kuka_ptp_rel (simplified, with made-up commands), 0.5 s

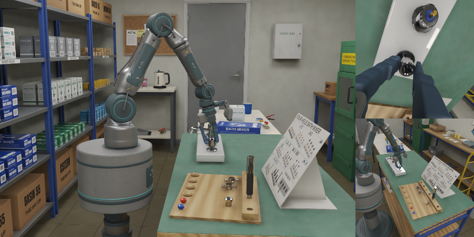R joints -23 22 128 -11 18 114, 465 170 97, 23 3 -97, 96 15 23, 34. Torso joints 175. Base. Camera 395 -1672 528, -6 98 -17, 100 6 0

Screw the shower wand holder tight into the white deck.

PTP_REL {A1 -2.94, A2 1.32, A3 -2.54, A4 -12.15, A5 8.06, A6 47.20}
GRIP(25.7)
SET_base({forward 0.3, left -0.1, turn_left -0.05})
